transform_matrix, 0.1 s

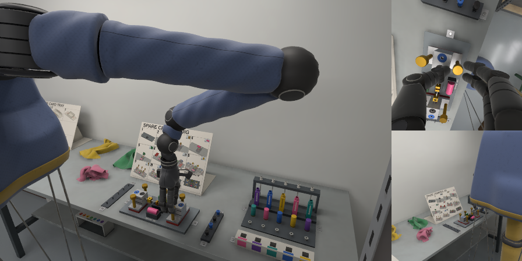R 409 -345 900, 0 0 -100, -98 -19 0, 27, tips 0 -26 176, 15 24 178, -15 24 178. Base. Camera -276 -783 1543, 83 40 -38, 42 -91 -3
matrix: 0.187 -0.982 -0.005 0.409 -0.982 -0.187 -0.001 -0.345 0.000 0.005 -1.000 0.900; gripper: 0.027; thumb: 0.000 -0.026 0.176; index: 0.015 0.024 0.178; middle: -0.015 0.024 0.178
base: 0.000 0.000 0.000

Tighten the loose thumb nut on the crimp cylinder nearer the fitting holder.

matrix: 0.585 -0.811 -0.005 0.409 -0.811 -0.585 -0.002 -0.345 -0.002 0.005 -1.000 0.900; thumb: 0.000 -0.025 0.176; index: 0.015 0.024 0.177
